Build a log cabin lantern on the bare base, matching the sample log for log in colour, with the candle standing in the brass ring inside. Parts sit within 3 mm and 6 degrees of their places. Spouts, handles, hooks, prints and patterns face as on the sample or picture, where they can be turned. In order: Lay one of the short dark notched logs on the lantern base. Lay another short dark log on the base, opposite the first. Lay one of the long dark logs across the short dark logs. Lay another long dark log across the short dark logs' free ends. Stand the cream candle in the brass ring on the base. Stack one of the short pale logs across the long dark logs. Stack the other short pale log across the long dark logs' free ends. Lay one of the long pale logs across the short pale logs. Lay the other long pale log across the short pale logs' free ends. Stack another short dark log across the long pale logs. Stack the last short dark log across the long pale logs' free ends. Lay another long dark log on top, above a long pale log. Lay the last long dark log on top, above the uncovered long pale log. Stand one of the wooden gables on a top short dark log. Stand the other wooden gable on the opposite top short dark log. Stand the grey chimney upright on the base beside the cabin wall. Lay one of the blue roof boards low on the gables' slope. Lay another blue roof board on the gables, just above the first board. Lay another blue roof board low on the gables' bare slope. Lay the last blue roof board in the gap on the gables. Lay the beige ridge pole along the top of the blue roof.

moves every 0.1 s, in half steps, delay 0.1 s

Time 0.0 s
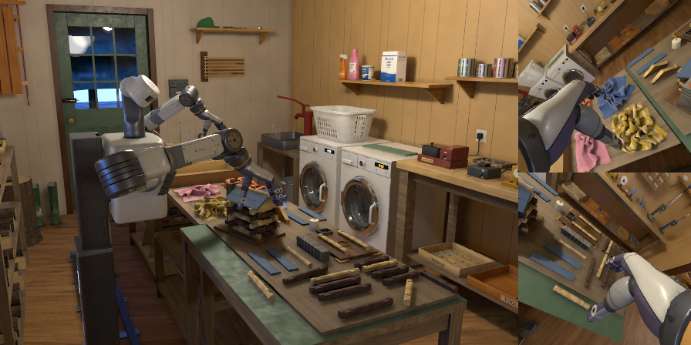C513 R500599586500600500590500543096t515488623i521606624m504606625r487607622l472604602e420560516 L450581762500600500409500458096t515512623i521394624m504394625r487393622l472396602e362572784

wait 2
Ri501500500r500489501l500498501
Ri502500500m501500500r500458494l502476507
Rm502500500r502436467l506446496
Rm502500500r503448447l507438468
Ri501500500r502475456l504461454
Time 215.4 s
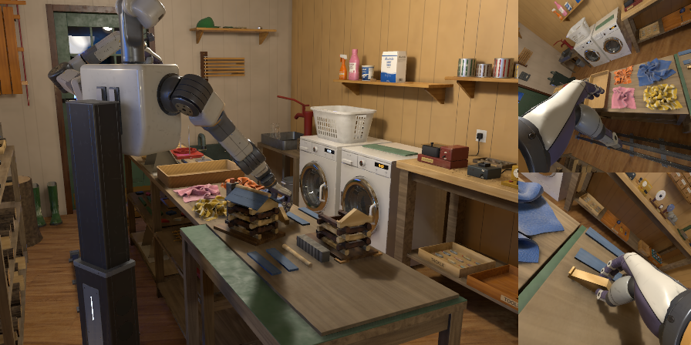C513 R523654736500600500592500540017t515531625i523563625m507562626r490540566l479539559e490577647 L386515767500600500443500418096t515512623i521394624m504394625r487393622l472396602e306511727

Rt500505498i500498499m500497498
Rt500510497i499497499m499495498r500501498l500501499
Rt501515496i499497498m499494498r500500497l501500497
R500490500i499496498
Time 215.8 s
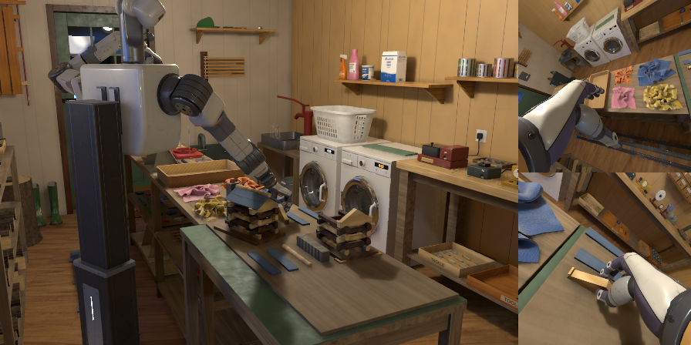C513 R523654736500600500592500540015t515531625i524561625m507560626r490540565l479539559e490577647 L386515767500600500443500418096t515512623i521394624m504394625r487393622l472396602e306511727

R501472498m500493497r500500497l501500497
R510454488500492500500i499494499r500500497e543498466
R523446471500478500500l500500498
R536448454498468499500r500500497l500500498
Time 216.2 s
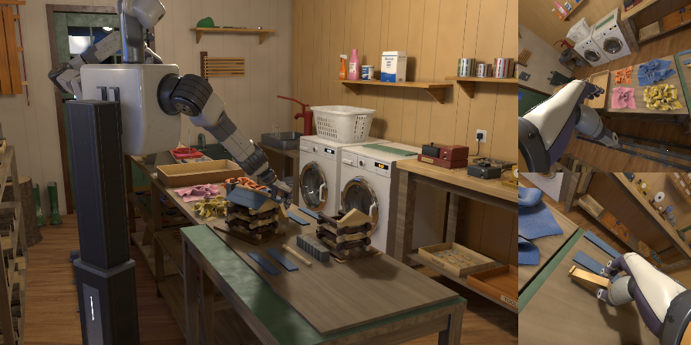C513 R523649735500600500591500541013t515532624i523561625m506561626r490540562l479539555e494577644 L386515767500600500443500418096t515512623i521394624m504394625r487393622l472396602e306511727

R538458444500462500500
R541466443500460500500i500495498r500501497l500501498
R541472443500460500500
R540474445500460500500
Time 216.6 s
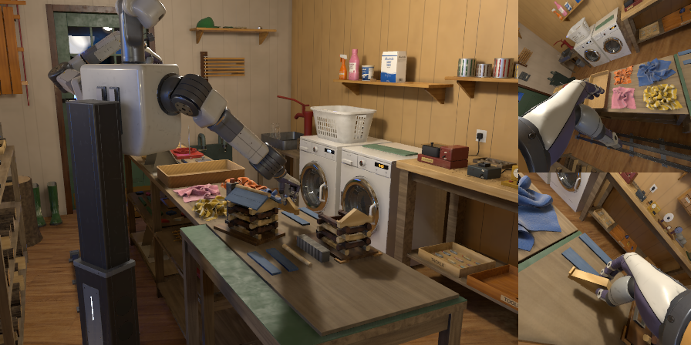C513 R531640724500600500578500563013t515532624i523561626m506560626r490540559l479539553e508576627 L387515767500600500443500418096t515512623i521394624m504394625r487393622l472396602e306511727

R541476443499460502500r500501499l500501499
R541476443499460502500e550460431
R543476443500458500500
R543476443500458500500r499501499l500501499
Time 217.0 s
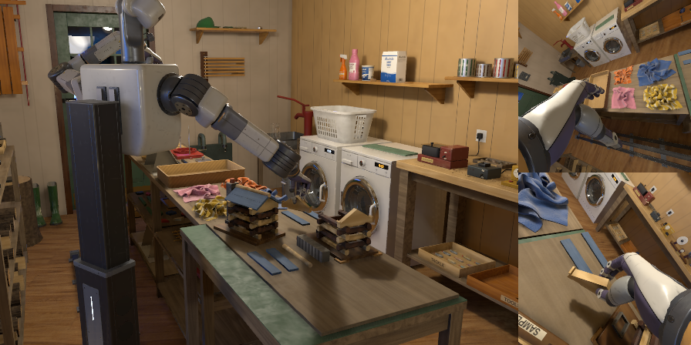C513 R539634713500600500557500582013t515532624i524561625m507560626r490541557l478541552e519570611 L386515767500600500443500418096t515512623i521394624m504394625r487393622l472396602e306511727

R541476443499460502500
R540476445499460502500
R540476445500460500500
R540476445500460500500
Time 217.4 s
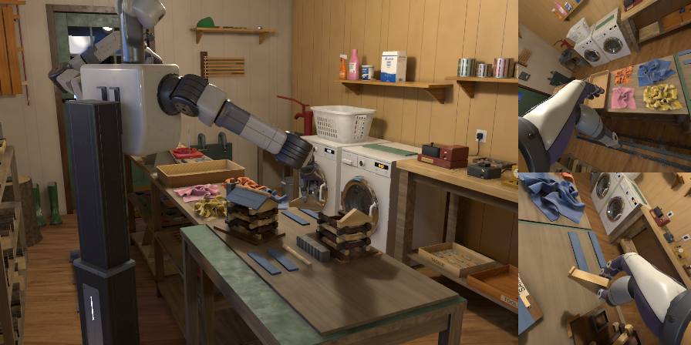C513 R548630701500600499530500595013t515532624i524561625m507560626r490542556l478542551e526561599 L386515767500600500443500418096t515512623i521394624m504394625r487393622l472396602e306512727

R541476443500460500500
R541476443499460502500
R541476443499458502500
R540476445500458500500
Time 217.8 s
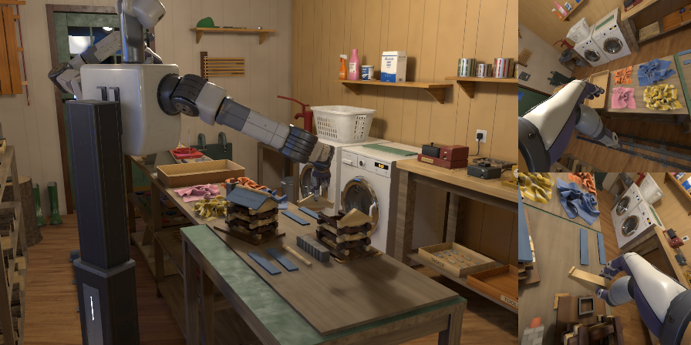C513 R556625689501600499503501600013t515532624i524561625m507560626r490542556l478542551e529555592 L386515767500600500443500418096t515512623i521394624m504394625r487393622l472396602e306512727

R538478444500458500500
R538482444500460500500
R537488450500462500500
R530500459500468500500
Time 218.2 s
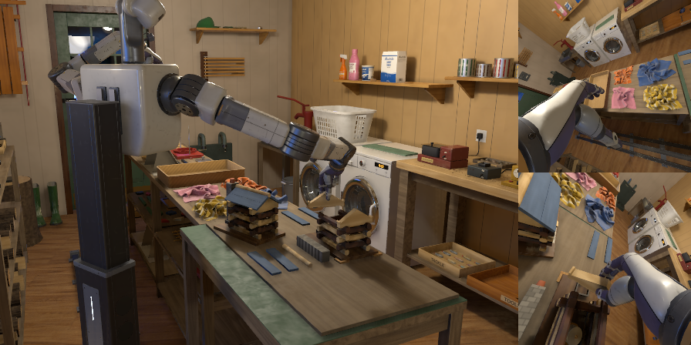C513 R564621679500600500477500597013t515532624i524561625m507560626r490542556l478542551e530554590 L386515767500600500443500418096t515512623i521394624m504394625r487393622l472396602e306512727

R520514474498478499500
R508520486498490499500
R504512495
hold
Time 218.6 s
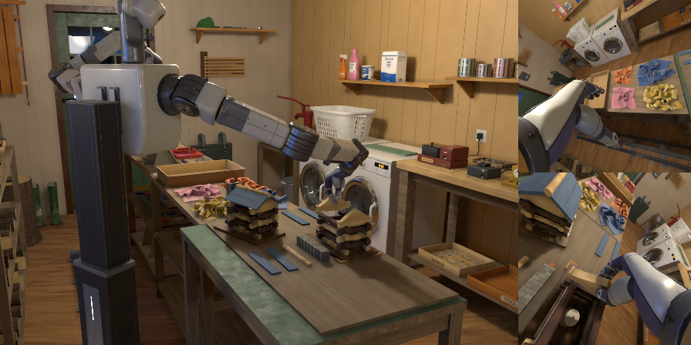C513 R569622671500600500458500591013t515532624i524561625m507560626r490542556l478542551e530554593 L386515767500600500443500418096t515512623i521394624m504394625r487393622l472396602e306512727

R500500500
hold
hold
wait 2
R503504497509498505500
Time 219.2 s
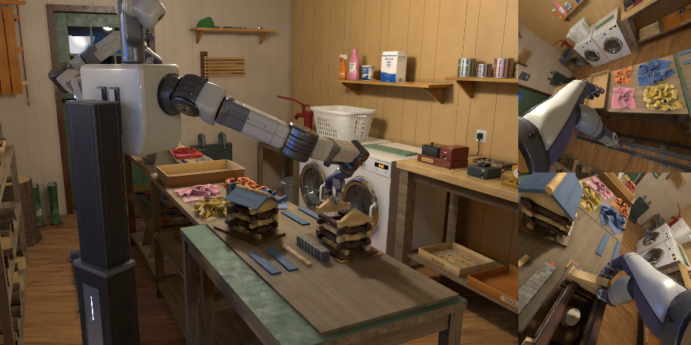C513 R569622671501600500458501591013t515532624i524561625m507560626r490542556l478542551e529555593 L386515767500600500443500418096t515512623i521394624m504394625r487393622l472396602e306512727

R504508495519496507500
R507510491523496508500
R506508493521496508500
R504510495513498506500
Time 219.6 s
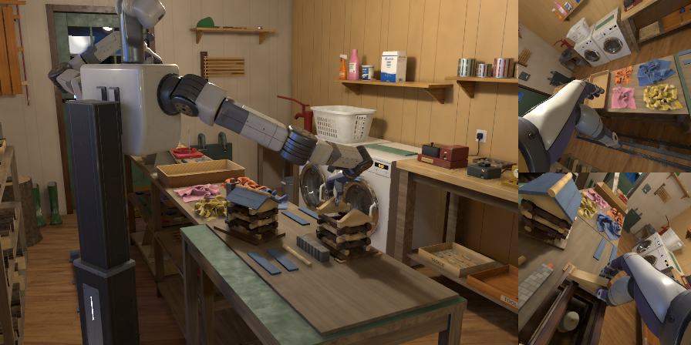C513 R570624670496599512456488589013t515532624i524561625m507560626r490542556l478542551e528557593 L386515767500600500443500418096t515512623i521394624m504394625r487393622l472396602e306512727

R500508500
R500506500
R500504500
R501502498498498499500
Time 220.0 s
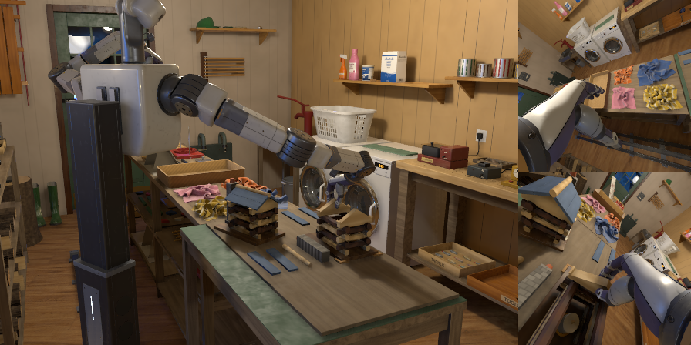C513 R570625670494599516456483588013t515532624i524561625m507560626r490542556l478542551e528559594 L386515767500600500443500418096t515512623i521394624m504394625r487393622l472396602e306512727

R501500496
R500502500493500496500
R499502504489502495500
R498500506487500494500
